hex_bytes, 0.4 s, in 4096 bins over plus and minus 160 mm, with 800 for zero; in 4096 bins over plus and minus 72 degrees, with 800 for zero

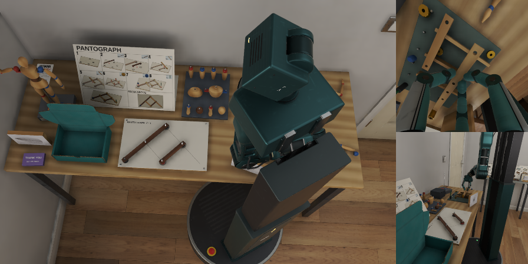R 414 1450 594, -1 100 3, 0 3 -100, 15, tips 0 -23 153, 11 6 149, -11 6 151. Base. Camera 2328, 0 92 40, 100 0 0

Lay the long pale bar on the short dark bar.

33469676594C7D0605FF2800800800800800800800800800800800800
